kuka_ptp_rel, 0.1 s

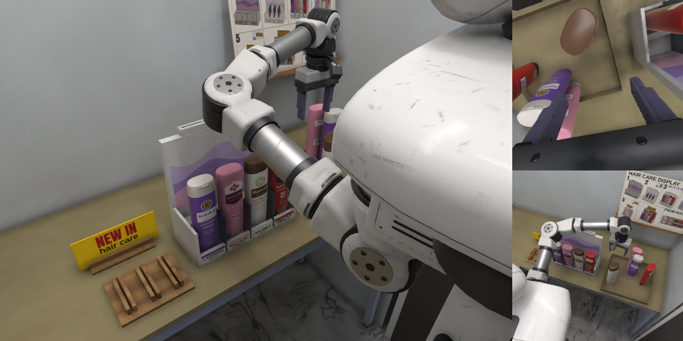R joints -4 106 80 89 73 101 105, 633 -361 277, 0 1 -100, 22 97 1, 78. Torso joints 688. Base. Camera 118 397 701, 57 -59 -57, -72 -70 0

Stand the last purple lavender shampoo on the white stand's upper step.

PTP_REL {A1 4.15, A2 -0.05, A3 1.23, A4 -5.05, A5 0.80, A6 0.12, A7 1.14}
GRIP(80.1)
